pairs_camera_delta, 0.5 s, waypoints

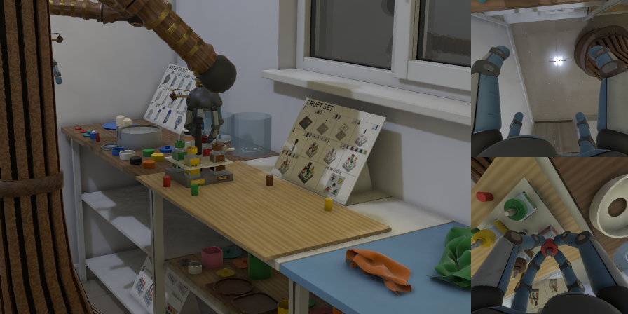R -108 -69 2476, 0 97 25, 79 -15 59, 32, tips 0 -26 178, 26 0 178, 0 25 178, -25 1 178. L -771 -300 2699, 0 97 25, 94 9 -32, 195, tips 0 110 179, 110 0 179, 0 -110 179, -110 0 179. Base. Camera 698, 0 -97 -25

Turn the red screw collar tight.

R: position x=+0 y=+1 z=+0 grip=+9 thumb thumb_x=+0 thumb_y=-4 thumb_z=+0 index index_x=+4 index_y=+0 index_z=+0 middle middle_x=+0 middle_y=+5 middle_z=+1 ring ring_x=-5 ring_y=-1 ring_z=+0 | L: position x=+0 y=+0 z=+0 | base forward=+0 left=+0 turn_left=+0.0
